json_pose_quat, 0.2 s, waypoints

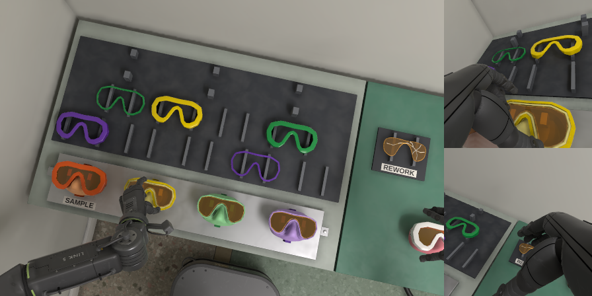R 483 -318 293, -1 46 -89, 100 3 0, 81, tips 12 -9 104, 18 87 105, 3 88 106, -10 88 102, -23 85 88. L 444 282 106, 19 -22 -96, -80 -60 -2, 48, tips 13 2 104, 13 -80 105, 5 -37 62, -9 -34 55, -18 -33 50. Base. Camera 446 114 1146, 14 2 -99, 21 -98 1
{"right": {"position": [0.483, -0.318, 0.293], "rotation": [0.169, -0.678, -0.696, -0.163], "gripper": 0.081, "thumb": [0.012, -0.009, 0.104], "index": [0.018, 0.087, 0.105], "middle": [0.003, 0.088, 0.106], "ring": [-0.010, 0.088, 0.102], "little": [-0.023, 0.085, 0.088]}, "left": {"position": [0.444, 0.282, 0.106], "rotation": [0.055, 0.885, -0.442, 0.136], "gripper": 0.048, "thumb": [0.013, 0.002, 0.104], "index": [0.013, -0.080, 0.105], "middle": [0.005, -0.037, 0.062], "ring": [-0.009, -0.034, 0.055], "little": [-0.018, -0.033, 0.050]}, "base": [0.000, 0.000, 0.000]}

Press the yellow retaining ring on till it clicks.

{"right": {"index": [0.018, 0.086, 0.105], "ring": [-0.010, 0.089, 0.102], "little": [-0.023, 0.086, 0.087]}, "left": {"gripper": 0.040, "thumb": [0.013, -0.007, 0.105], "index": [0.013, -0.073, 0.106], "little": [-0.017, -0.033, 0.050]}}
